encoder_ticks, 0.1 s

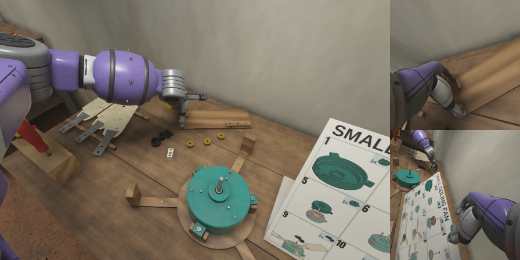R joints 100 75 -41 99 108 -89 -25, 463 -332 322, 0 0 -100, 61 79 0, 16, tips 17 25 106, 17 69 108, 6 44 74, -10 40 66. L joints 107 60 -104 96 41 -61 90, 567 353 23, 0 -1 -100, -83 -56 0, 53, tips 15 0 125, 15 -92 126, 6 -44 70, -10 -41 62. Torso joints 410. Base. Head 32 47. Camera 161 43 490, 58 36 -73, 53 -85 0
3191,2896,1578,3169,3274,1035,1759,16,17,25,106,17,69,108,6,44,74,-10,40,66,3267,2731,866,3137,2519,1352,3071,53,15,0,125,15,-92,126,6,-44,70,-10,-41,62,410,0,0,2048,2415,2582

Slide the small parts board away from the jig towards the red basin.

3191,2896,1578,3169,3274,1035,1759,16,17,25,106,17,69,108,6,43,74,-10,40,66,3267,2731,867,3138,2518,1352,3072,70,15,12,123,15,-105,124,6,-44,74,-10,-40,65,410,0,0,2048,2415,2582
